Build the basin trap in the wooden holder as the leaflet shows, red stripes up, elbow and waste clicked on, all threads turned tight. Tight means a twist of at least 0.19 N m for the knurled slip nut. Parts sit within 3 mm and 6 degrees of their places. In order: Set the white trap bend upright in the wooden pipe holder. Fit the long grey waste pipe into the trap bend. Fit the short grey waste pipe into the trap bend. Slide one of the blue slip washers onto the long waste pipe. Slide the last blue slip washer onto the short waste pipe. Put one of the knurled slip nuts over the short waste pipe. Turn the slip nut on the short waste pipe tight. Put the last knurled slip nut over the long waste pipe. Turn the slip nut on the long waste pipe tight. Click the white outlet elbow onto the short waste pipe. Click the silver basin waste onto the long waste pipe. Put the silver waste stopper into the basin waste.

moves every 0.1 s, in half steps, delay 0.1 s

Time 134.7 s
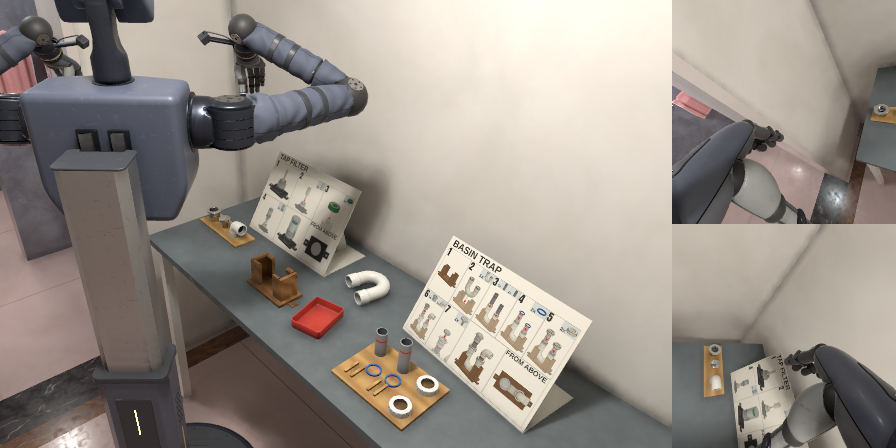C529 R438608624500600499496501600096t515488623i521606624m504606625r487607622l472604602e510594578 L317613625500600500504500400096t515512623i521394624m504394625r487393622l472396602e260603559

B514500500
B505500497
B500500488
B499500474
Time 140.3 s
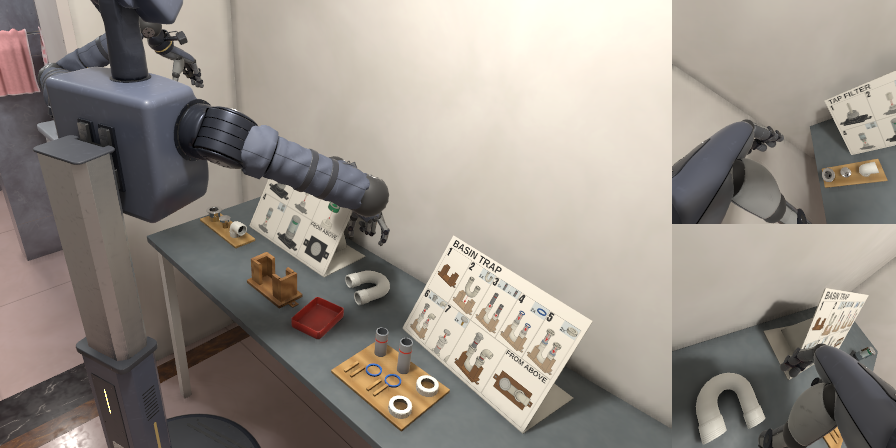C529 R527700581498600498591501460078t515501625i524593626m506594625r490540566l478539560e520632516 L389613652500600500451500413096t515512623i521394624m504394625r487393622l472396602e306603626

R504556482500536500500
R501556479500536500500e484524515
R500554477500536500500
R499552476500536500500
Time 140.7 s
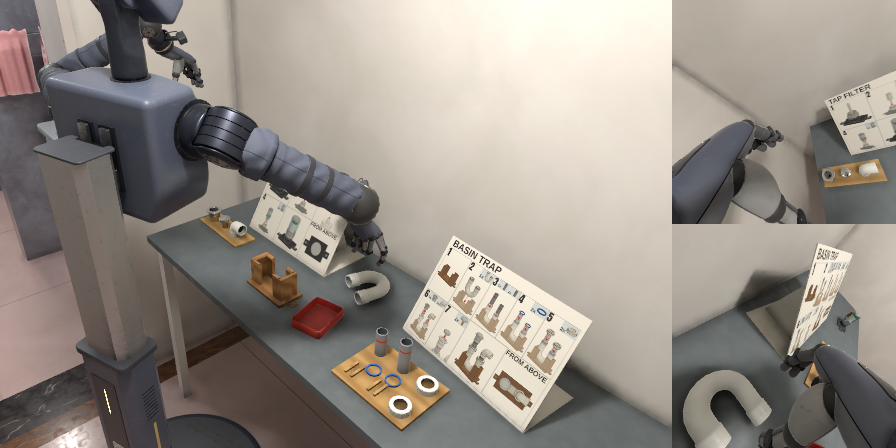C529 R528713577497600499577501436078t515501625i524593626m506594625r490540566l478539560e515639518 L389613652500600500452500413096t515512623i521394624m504394625r487393622l472396602e306603626

R495552474500536500500
R493550475500534500500
R497548482500524500500
R498540491500512500500
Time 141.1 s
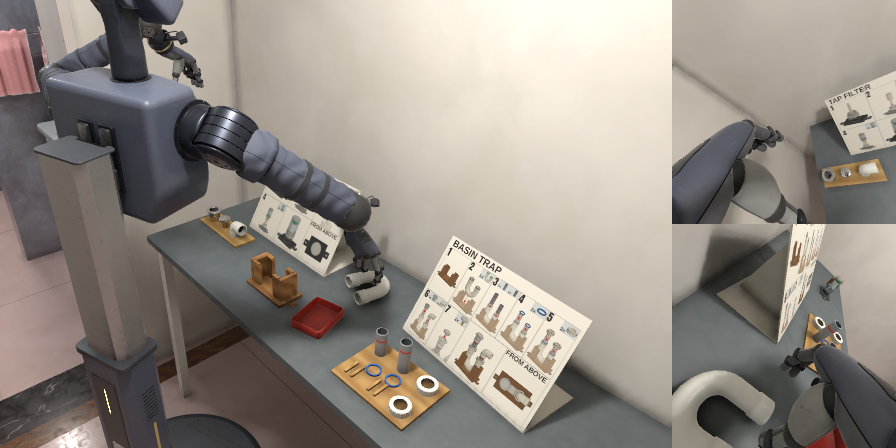C529 R528724572497600499557501418078t515501625i524593626m506594625r490540566l479539560e511645520 L389613652500600500451500413096t515512623i521394624m504394625r487393622l472396602e306603626

R499522496499506498500
hold
hold
hold
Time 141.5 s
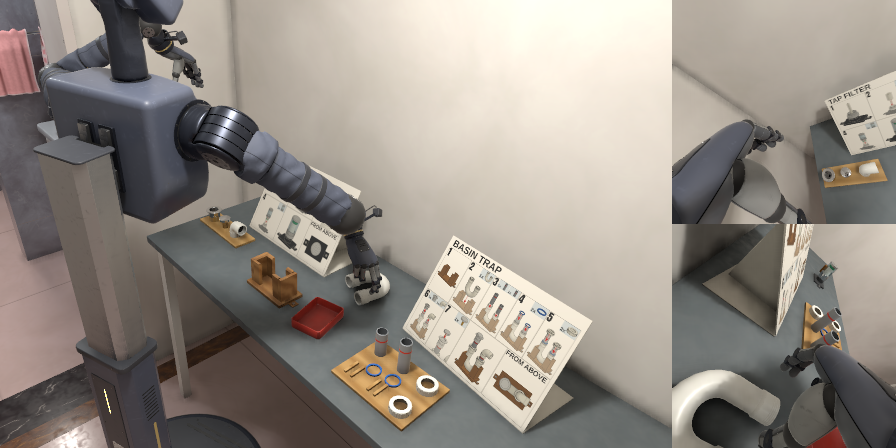C529 R527730570498600499551500414078t515501625i524593626m506594625r490540566l479539560e508647522 L389613652500600500451500413096t515512623i521394624m504394625r487393622l472396602e306603626

hold
R497516500t500504500i500496500m500495500
R494532499501500502500
R493540498i500496500m500495500
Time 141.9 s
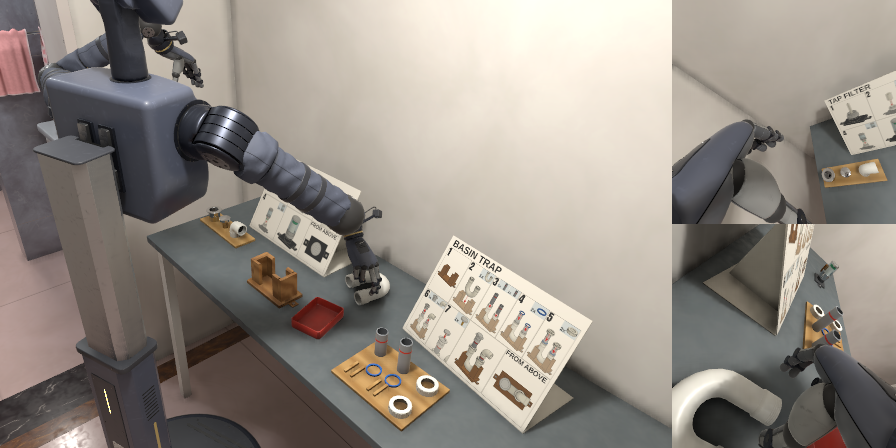C529 R527732570497600499552500414074t515502625i524591626m506591625r490540566l479539560e508647522 L389613652500600500451500413096t515512623i521394624m504394625r487393622l472396602e306603626

R496538498t500504500i500496500m501495500
R499536498i500496500m501495500
R500534500t500503500i500496500m500495500
R500526500t500503500i500496500m500495500
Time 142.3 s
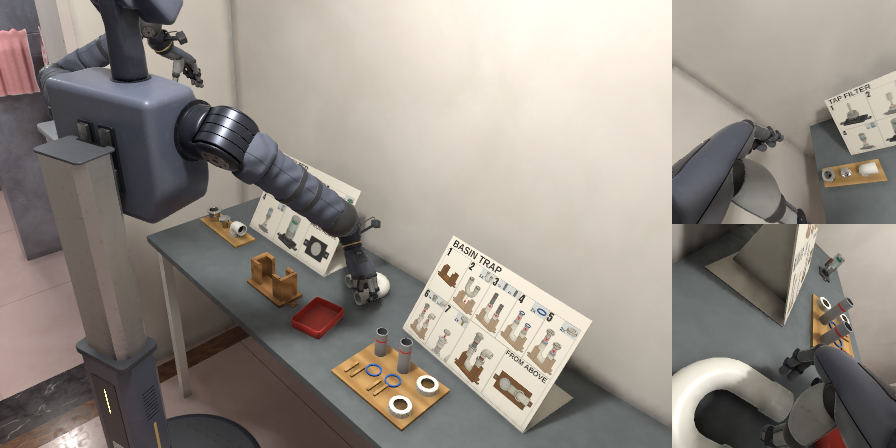C529 R527740570497600499551501414064t515507625i524586626m507585625r490540566l479539560e504651524 L389613652500600500451500413096t515512623i521394624m504394625r487393622l472396602e306603626

R500516500t500504500i500495500m500495500
R500506500i500495500m500495500
Rt500504500i500495500m500495500
Rt500504500i500495500m500495500
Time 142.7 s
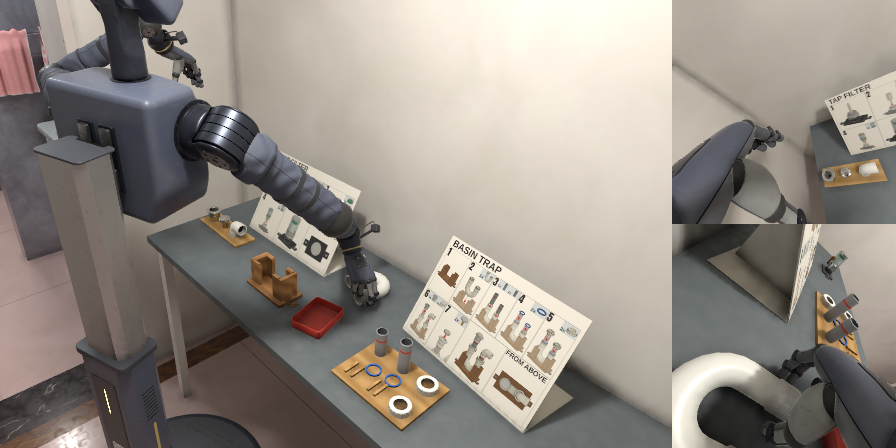C529 R527743570497600499552501414054t515510625i524580626m506579625r490540566l479539560e502652526 L389613652500600500451500413096t515512623i521394624m504394625r487393622l472396602e306603626

Rt500504500i500495500m500495500
Rt500504500i500495500m500495500
Rt500504500i500494500m500495500
Rt500505500i500494500m500495500
